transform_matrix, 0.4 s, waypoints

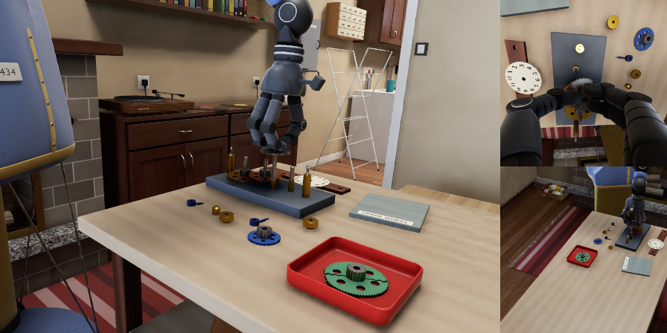R 776 -48 114, -5 -6 -100, -54 -84 8, 8, tips 0 -18 158, 15 7 160, -15 18 161. Camera 845 -823 278, -15 95 -26, 98 17 4
matrix: 0.841 -0.539 -0.053 0.776 -0.541 -0.839 -0.058 -0.048 -0.013 0.077 -0.997 0.114; gripper: 0.008; thumb: 0.000 -0.018 0.158; index: 0.015 0.007 0.160; middle: -0.015 0.018 0.161

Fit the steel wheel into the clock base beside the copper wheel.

matrix: 0.841 -0.539 -0.052 0.776 -0.541 -0.839 -0.057 -0.048 -0.013 0.076 -0.997 0.087; gripper: 0.000; thumb: 0.000 -0.010 0.154; index: 0.015 0.006 0.159; middle: -0.015 0.007 0.155
